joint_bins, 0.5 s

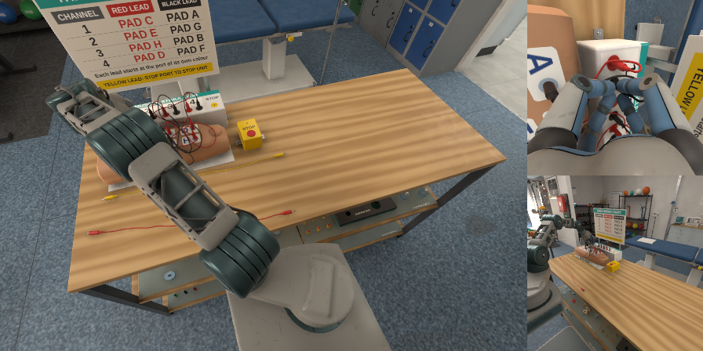R joints -58 24 50 59 25 36 57, 739 390 949, 61 -1 -80, 56 -71 44, 11, tips 0 -13 156, 17 0 157, 0 17 157, -11 0 155. Torso joints 565. Base. Head -18 56. Camera 8 141 1525, 53 -17 -83, -31 -95 0

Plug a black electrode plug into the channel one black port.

129 126 130 126 129 128 128 0 128 128 128 128 128 128 128 128 128 128 128 128 128 128 128 128 128 128
